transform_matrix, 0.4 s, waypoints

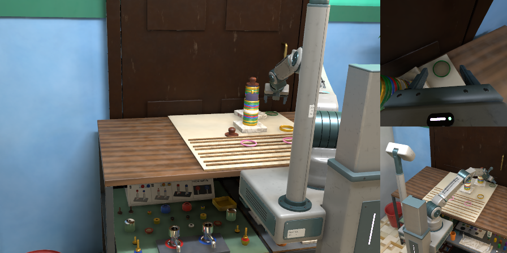R 867 -218 89, 64 -28 -72, -40 -92 1, 80. Base. Camera -997 682 599, 92 -23 -31, -23 -97 3
matrix: 0.661 -0.396 0.637 0.867 -0.276 -0.918 -0.284 -0.218 0.698 0.012 -0.716 0.089; gripper: 0.080
base: 0.000 0.000 0.000

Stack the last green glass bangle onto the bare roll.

matrix: 0.661 -0.337 0.670 0.899 -0.234 -0.941 -0.243 -0.224 0.713 0.004 -0.701 0.069
